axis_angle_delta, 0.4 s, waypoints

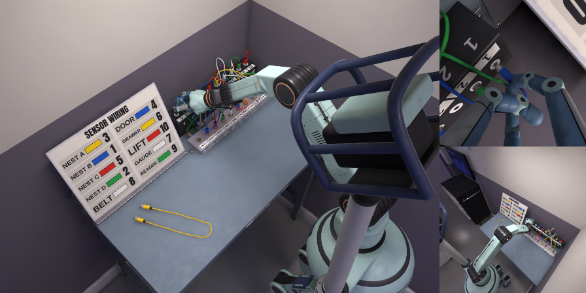R 732 56 129, 75 39 -54, 47 26 84, 12, tips 0 28 100, 7 2 142, -7 2 142. Base. Camera -89 673 1240, 41 -43 -80, -72 -70 0

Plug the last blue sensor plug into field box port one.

position: -0.1 0.0 -1.3; rotation: -0.51 0.85 -0.16 0.3; gripper: 1.2; index: -1.3 -0.5 -0.9; middle: 1.4 -0.4 -0.9
base: 0.0 0.0 0.0
